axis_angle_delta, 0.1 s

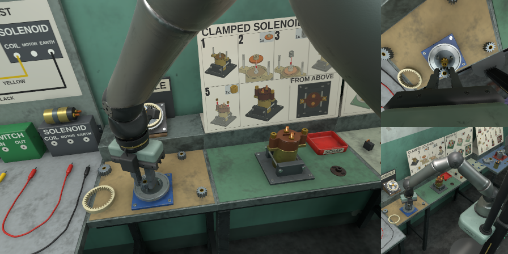R 461 383 60, 0 0 -100, -40 -91 0, 25. Camera 55 283 488, 82 -5 -57, -11 -99 -7

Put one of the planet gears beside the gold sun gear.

position: 0.0 0.0 -0.5; gripper: 1.5
